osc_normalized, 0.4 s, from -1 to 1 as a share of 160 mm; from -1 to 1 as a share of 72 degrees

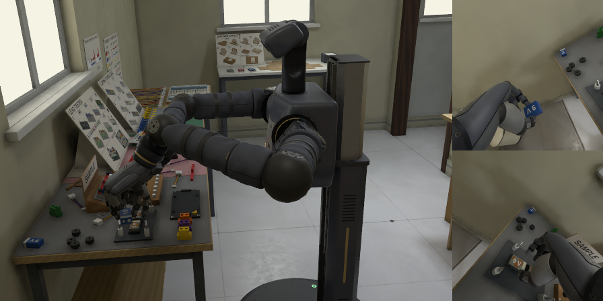R 531 158 64, 0 0 -100, 100 5 0, 21, tips 15 21 125, 15 72 125, 6 43 74, -10 40 66, -21 39 60. L 503 367 173, 0 0 -100, -96 -26 0, 11, tips 15 -29 124, 15 -65 125, 7 -45 63, -10 -43 56, -22 -42 51. Base. Camera 273 1281 659, -1 -94 -35, -100 3 -4

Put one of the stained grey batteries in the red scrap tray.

[0.008, 0.001, -0.207, -0.001, 0.001, -0.005, 0.65, -0.002, 0.032, 0.000, 0.004, -0.025, 0.002, 0.000, 0.000, 0.000, 0.000, 0.000, 0.000, 0.000, 0.000, 0.000, 0.000, 0.000, 0.000, 0.000, 0.000, 0.000, 1.00, 0.000, 0.000, 0.000, 0.000, 0.000, 0.000, 0.000, 0.000, 0.000, 0.000, 0.000, 0.000, 0.000, 0.000, 0.000, 0.000, 0.000, 0.000]
